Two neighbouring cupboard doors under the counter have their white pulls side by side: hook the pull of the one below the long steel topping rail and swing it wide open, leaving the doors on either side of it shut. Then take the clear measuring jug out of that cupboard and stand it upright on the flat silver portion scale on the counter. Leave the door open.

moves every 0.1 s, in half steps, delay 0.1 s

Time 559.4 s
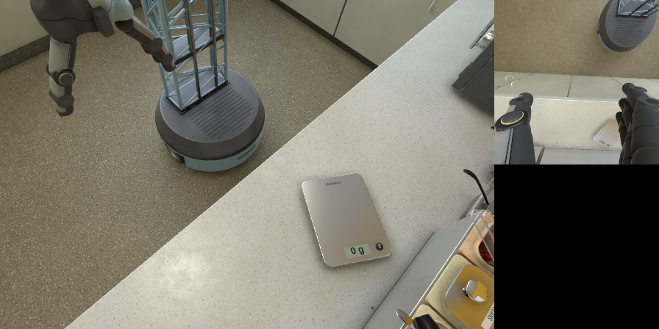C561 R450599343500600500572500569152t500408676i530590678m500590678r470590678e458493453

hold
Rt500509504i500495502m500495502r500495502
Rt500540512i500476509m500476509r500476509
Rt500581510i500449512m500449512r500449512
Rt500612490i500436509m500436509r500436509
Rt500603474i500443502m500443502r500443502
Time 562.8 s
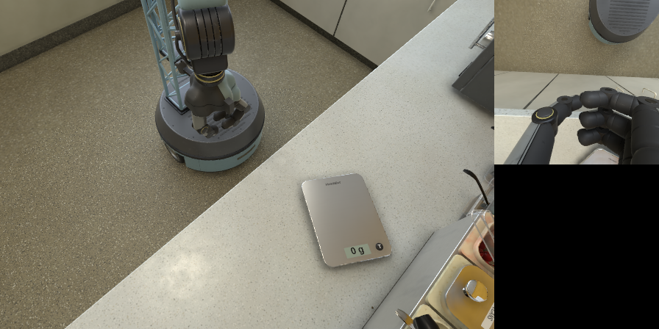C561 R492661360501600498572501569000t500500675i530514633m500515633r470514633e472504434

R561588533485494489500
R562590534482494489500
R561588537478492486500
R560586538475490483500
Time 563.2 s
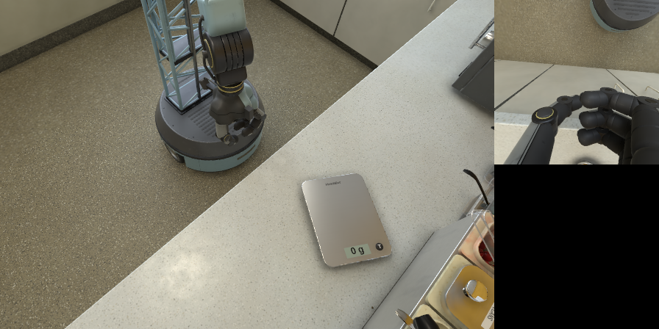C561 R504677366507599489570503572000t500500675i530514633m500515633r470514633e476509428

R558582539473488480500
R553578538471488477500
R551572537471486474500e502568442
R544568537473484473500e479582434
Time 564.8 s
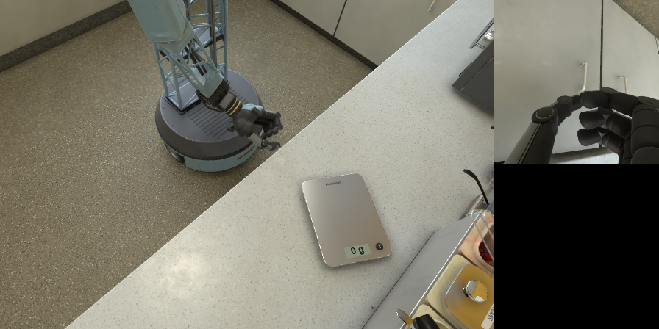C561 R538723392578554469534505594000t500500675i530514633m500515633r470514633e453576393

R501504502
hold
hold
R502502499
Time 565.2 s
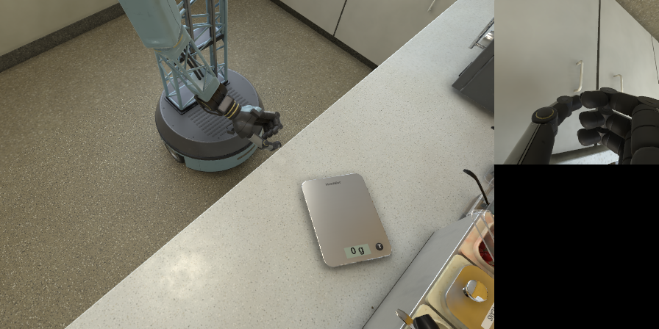C561 R538723393580552471532504595000t500500675i530514633m500515633r470514633e453577393

R510518493500498497500
R518538487502496496500
R528560480502492496500
R537568473505490496500
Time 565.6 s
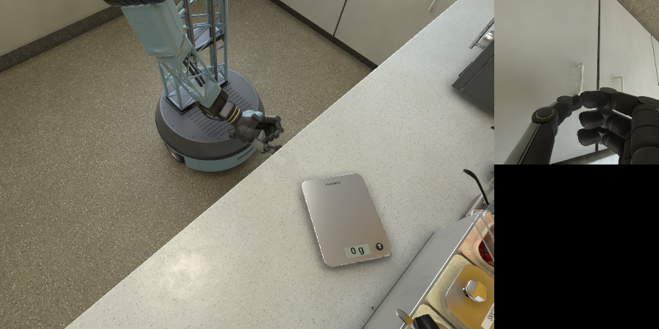C561 R542730390582550474529503596000t500500675i530514633m500515633r470514633e455585391

R545564467505492496500
R550550464503494498500e529554492
R549526469
R546508479
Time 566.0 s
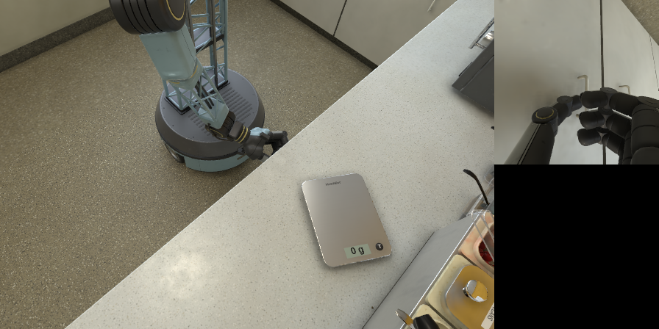C561 R550741384585549479524500597000t500500675i530514633m500515633r470514633e459595389

R538498497
R531500512
R526500523
R526500523t500500501
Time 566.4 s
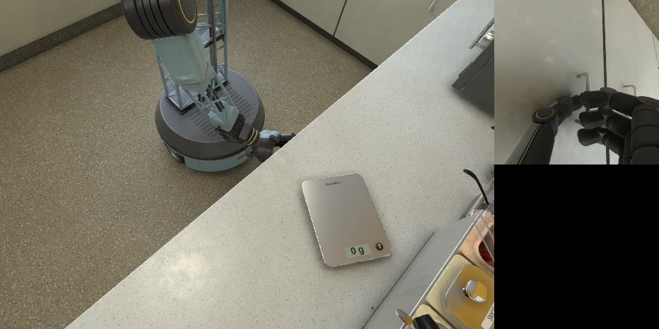C561 R558741385584549479525500597000t500500675i530514633m500515633r470514633e466597388

R521500519
R515498517
R504498512500498500500
R494500512e493498500
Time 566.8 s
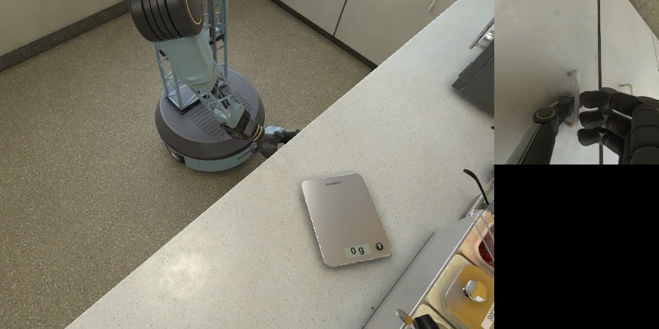C561 R561741389584549479524500597000t500500676i530514633m500515633r470514633e468597388

R485500511501498502500e488496501
R482500516501498504500e488490501
R470500524501496504500t500502499e488486501
R456500535502494506500t500504498e487484502
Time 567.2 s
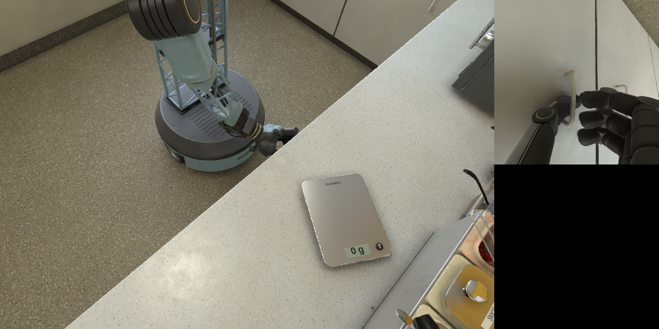C561 R558741391584551481522500597000t500496678i530514633m500515633r470514633e466596388

R437500546503490508500t500505497e478478504
R424498552501488509500t500505497e469474505
R412498556501486509500e468474506
R405498557503484510500e466468507
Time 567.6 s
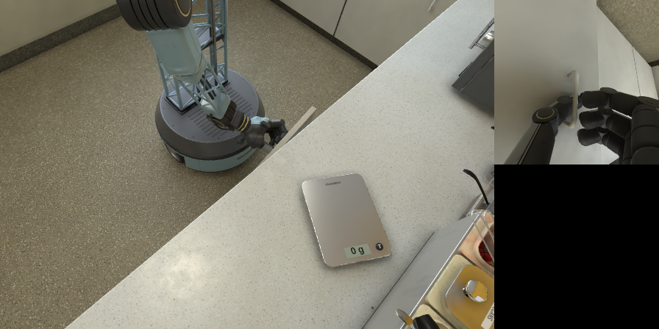C561 R543741402582556488515500599000t500501675i530514633m500515633r470514633e461591389

R400500553503480510500t500502499
R395500549501480509500
R393500543500478507500
R392500539500478507500
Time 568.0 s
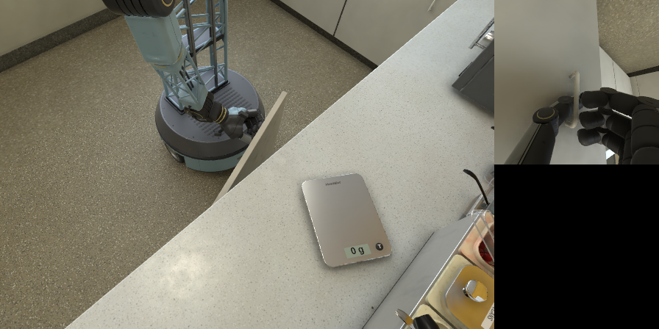C561 R522741412579561499501500600000t500502675i530514633m500515633r470514633e454585391

R390500533500476507500t500500501
R388500527501476504500
R386500521501476504500t500499501
R386500516501476504500
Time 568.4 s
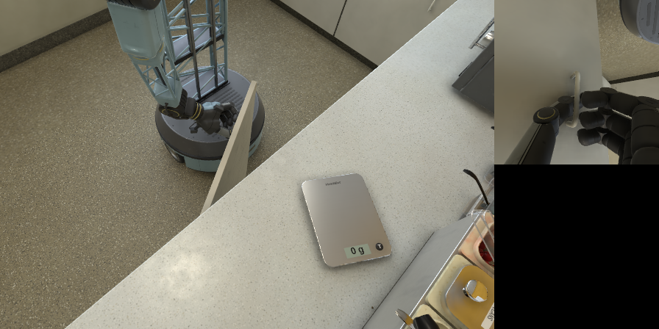C561 R499741419576564511485500599000t500501676i530514633m500515633r470514633e450582393

R385500509500474503500t500499500
R385500505500474503500
R384500497500474503500
R385500492500474503500
